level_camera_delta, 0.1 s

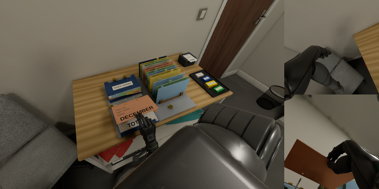R -18 539 299, -40 -12 91, 5 -99 -11, 0, tips 15 42 123, 24 55 125, 6 55 125, -11 43 56, -22 42 51. L -465 221 235, 0 100 0, 62 0 -79, 96, tips 15 12 123, 21 -106 124, 4 -106 125, -13 -107 122, -28 -104 102. Base. Head -38 50. Camera 662, 0 77 64, 100 0 0

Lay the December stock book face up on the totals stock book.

R500500501500500500500t502517493i498490496m499491495r500500500l500500500 L500500500500500500500 B500500500
